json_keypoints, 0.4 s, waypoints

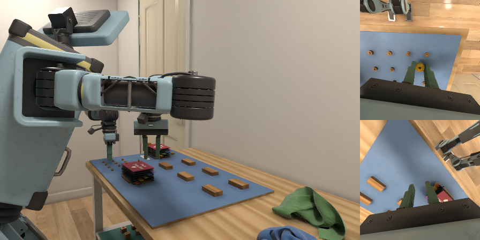R 340 -181 142, 0 0 -100, -86 51 0, 28. L 325 264 39, -1 0 -100, 19 98 0, 22. Base. Camera -22 -947 358, 52 85 -11, 85 -53 1
{"right": {"points": [340.1, -180.8, 262.3, 360.7, -193.2, 142.4, 319.6, -168.6, 142.3]}, "left": {"points": [325.6, 263.5, 159.0, 328.8, 284.1, 39.0, 320.7, 243.2, 39.0]}, "base": [0.0, 0.0, 0.000]}

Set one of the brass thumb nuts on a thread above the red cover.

{"right": {"points": [340.5, -181.0, 262.2, 361.1, -193.4, 142.2, 319.9, -168.8, 142.2]}, "left": {"points": [364.5, 140.0, 195.5, 361.3, 150.4, 75.6, 366.9, 130.8, 75.5]}}
